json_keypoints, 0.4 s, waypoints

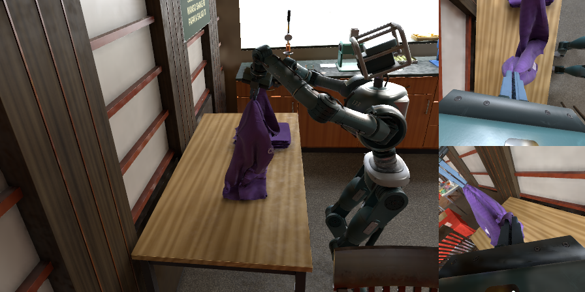R 531 -72 1270, 61 69 -40, 72 -69 -9, 3. L 554 157 1320, 21 -36 -91, -96 12 -27, 4. Base. Camera 423 1525 1811, 19 -87 -46, -98 -17 -7
{"right": {"points": [458.3, -153.9, 1317.9, 523.3, -63.7, 1271.3, 539.7, -79.5, 1269.2]}, "left": {"points": [528.0, 199.3, 1429.4, 542.2, 158.0, 1317.0, 564.9, 155.2, 1323.4]}, "base": [0.0, 0.0, 0.000]}

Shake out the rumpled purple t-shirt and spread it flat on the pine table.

{"right": {"points": [457.6, -170.0, 1347.4, 525.0, -83.2, 1298.1, 538.7, -97.6, 1295.6]}, "left": {"points": [517.1, 217.3, 1449.5, 540.5, 177.2, 1338.4, 559.7, 179.9, 1343.3]}}
